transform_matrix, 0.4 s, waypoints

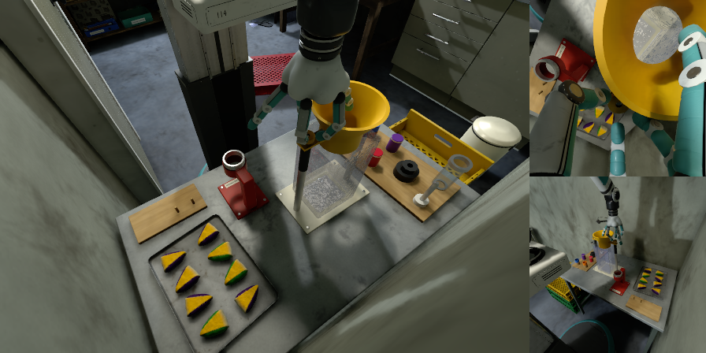R 556 -78 332, 0 0 -100, 95 -32 0, 37, tips 0 -26 146, 98 -32 141, 16 22 146, -15 21 146, -101 -33 139. Camera 817 -334 673, -50 30 -81, 54 84 -3
matrix: 0.316 0.949 -0.003 0.556 0.949 -0.316 -0.002 -0.078 -0.003 -0.003 -1.000 0.332; gripper: 0.037; thumb: 0.000 -0.026 0.146; index: 0.098 -0.032 0.141; middle: 0.016 0.022 0.146; ring: -0.015 0.021 0.146; little: -0.101 -0.033 0.139

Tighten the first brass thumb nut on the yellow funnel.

matrix: 0.309 0.951 0.032 0.555 0.949 -0.306 -0.074 -0.061 -0.060 0.053 -0.997 0.379; gripper: 0.040; thumb: 0.000 -0.028 0.147; index: 0.111 -0.036 0.131; middle: 0.017 0.023 0.146; ring: -0.016 0.022 0.146; little: -0.112 -0.037 0.130
